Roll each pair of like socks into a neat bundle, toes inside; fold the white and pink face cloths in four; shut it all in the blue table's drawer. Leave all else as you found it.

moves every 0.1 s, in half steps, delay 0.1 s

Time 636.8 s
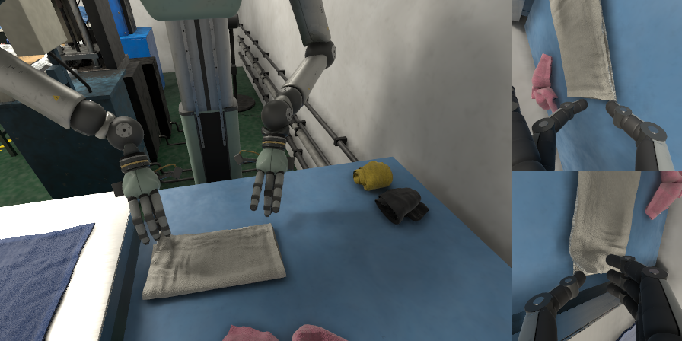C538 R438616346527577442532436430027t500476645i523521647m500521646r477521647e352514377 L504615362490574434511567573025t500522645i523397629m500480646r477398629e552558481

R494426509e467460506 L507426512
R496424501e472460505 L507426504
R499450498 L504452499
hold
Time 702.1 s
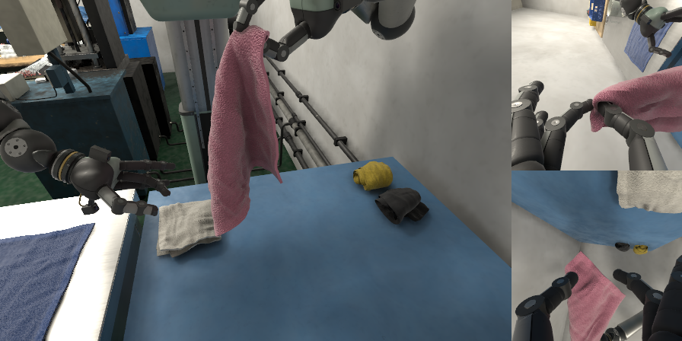C538 R449587337592539492500521598049t500465645i523602630m500532647r477602629e338515390 L496515338418522447518598512001t500509645i523422645m500491648r477423645e584528440

R504498476521488485500 L502492509499506502500
R506496477521488485500 L499494510499508502500
R506498479521488483500 L499494510
R504498485516490488500 L500494508498504499500
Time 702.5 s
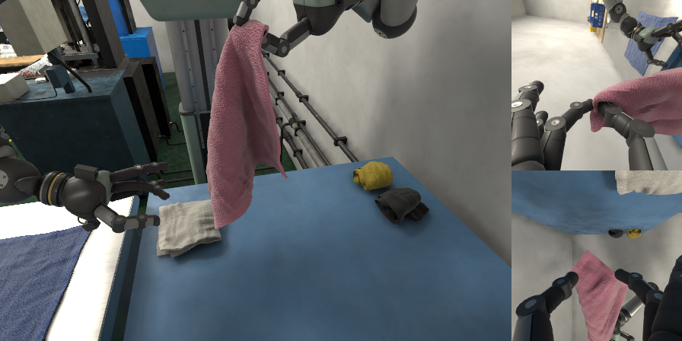C538 R451586332596528506492505600050t500465645i523602630m500533647r477602629e347519384 L496513340415521452518598511001t500509645i523422645m500491648r477423645e585527439

R502498494
hold
R499498504500500500500
hold
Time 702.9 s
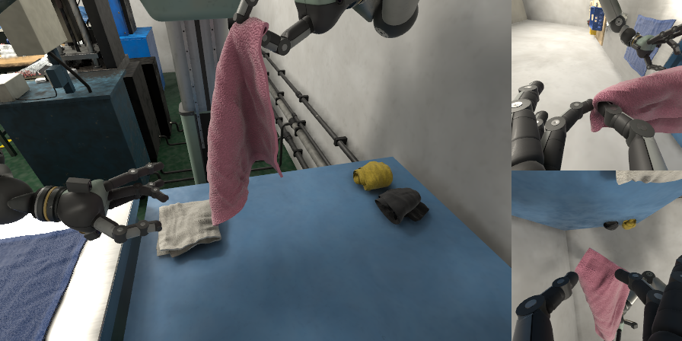C538 R451586331596524511489500599050t500465645i523602630m500533647r477602629e349520382 L496513340415521452518598510001t500509645i523422645m500491648r477423645e585526439

hold
hold
hold
hold
